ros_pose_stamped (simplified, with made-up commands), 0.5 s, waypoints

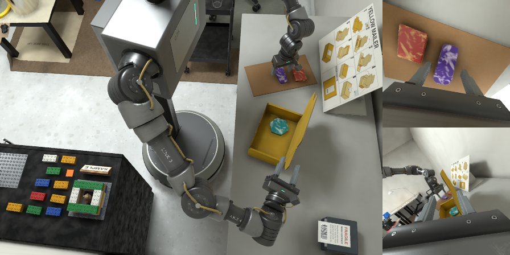R 582 -202 1051, 9 100 0, 94 -8 -32, 51. L 457 326 837, 0 0 -100, -80 -60 0, 73. Base. Camera 441 -595 2101, -21 36 -91, 93 36 -7
right_pose: {position: {x: 0.5819, y: -0.2015, z: 1.0508}, orientation: {x: -0.592, y: -0.385, z: -0.436, w: 0.557}}
right_gripper: {position: 0.0505}
left_pose: {position: {x: 0.4567, y: 0.3263, z: 0.8371}, orientation: {x: -0.893, y: 0.450, z: 0.001, w: 0.001}}
left_gripper: {position: 0.0731}
base: {forward: 0.0000, left: 0.0000, turn_left: 0.000}

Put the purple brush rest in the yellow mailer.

right_pose: {position: {x: 0.5814, y: -0.2016, z: 1.0510}, orientation: {x: -0.593, y: -0.385, z: -0.436, w: 0.557}}
left_pose: {position: {x: 0.4565, y: 0.3271, z: 0.8180}, orientation: {x: -0.892, y: 0.453, z: 0.001, w: 0.000}}
left_gripper: {position: 0.0471}
